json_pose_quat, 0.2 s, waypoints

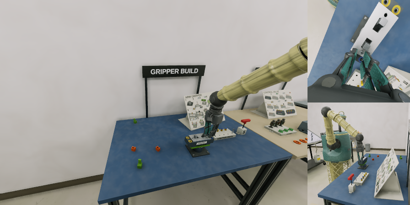R 660 -377 128, -1 0 -100, 91 42 -1, 20. Base. Camera 143 -3 560, 92 -3 -39, -3 -100 0
{"arm": {"position": [0.660, -0.377, 0.128], "rotation": [0.004, -0.539, -0.842, 0.002], "gripper": 0.020}, "base": [0.000, 0.000, 0.000]}

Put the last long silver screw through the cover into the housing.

{"arm": {"position": [0.663, -0.381, 0.140], "rotation": [0.004, -0.521, -0.854, 0.002]}}
